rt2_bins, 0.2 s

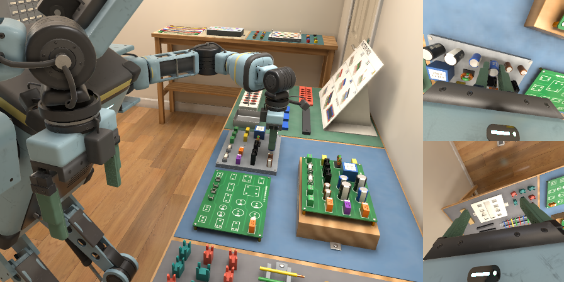R 380 -282 1118, 0 0 -100, 0 100 0, 110. L 534 381 905, 0 0 -100, 13 -99 0, 21. Base. Camera 664 -590 1423, -29 83 -47, 94 33 2

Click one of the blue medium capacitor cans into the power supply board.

0 128 128 128 128 128 128 0 129 115 147 128 128 160 221 128 128 128
